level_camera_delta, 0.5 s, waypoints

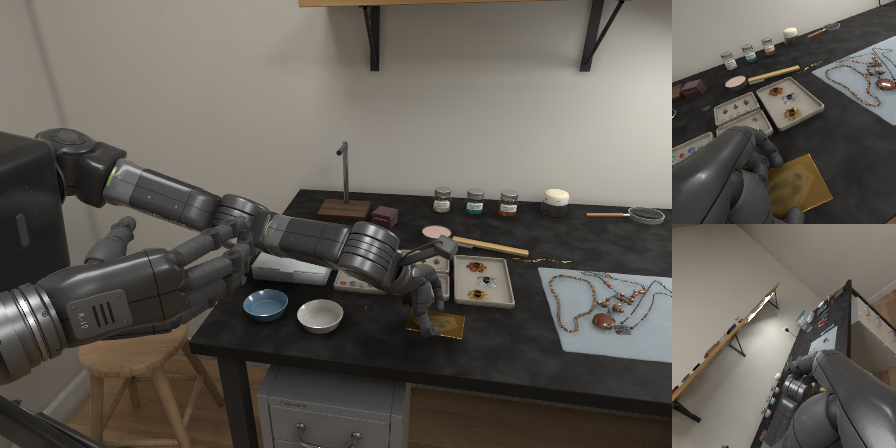R -155 203 406, 14 0 99, 99 1 -14, 96, tips 15 -12 123, 21 106 124, 4 106 125, -13 107 122, -28 104 102. L 155 502 633, 37 92 -13, -33 0 -94, 33, tips 16 -13 114, 16 -78 115, 6 -45 63, -10 -43 56, -22 -42 51. Camera 550, -1 45 89, 100 3 0

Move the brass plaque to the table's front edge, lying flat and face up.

R500500500500500501500 L516536450500500499485t501481496i502517495m500500501r500500500l500500500
